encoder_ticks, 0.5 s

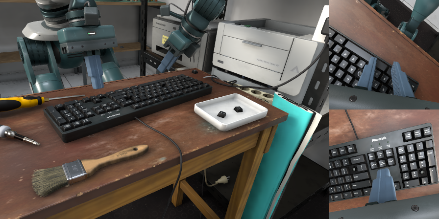R joints 94 39 -111 113 -113 68 82, 459 -141 73, 30 0 -96, -2 -100 0, 0. L joints 70 25 -80 77 -79 98 -109, 429 91 65, -48 -17 -86, -33 94 0, 28. Torso joints 293. Base. Camera 921 -359 289, -64 60 -49, 65 75 7
3113,2490,786,3337,764,2826,2979,0,2849,2336,1137,2919,1154,3161,808,28,293,0,0,2048

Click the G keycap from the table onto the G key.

3114,2490,786,3338,764,2826,2979,0,2751,2655,1226,3148,1181,2989,1086,28,293,0,0,2048
